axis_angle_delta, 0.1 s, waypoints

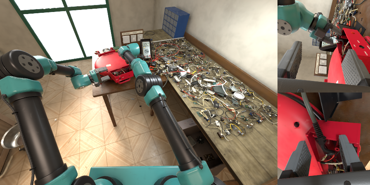R 888 62 147, 32 17 -93, -82 -45 -37, 50. L 699 224 212, 50 -87 0, 1 0 -100, 70. Camera 48 -1 739, 66 -1 -75, -1 -100 0

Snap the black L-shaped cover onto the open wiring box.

right position: 0.3 0.2 -0.7; rotation: 0.61 -0.78 0.11 0.8; gripper: 4.1
left position: 0.0 0.0 0.0; rotation: 0.19 0.50 -0.84 0.2
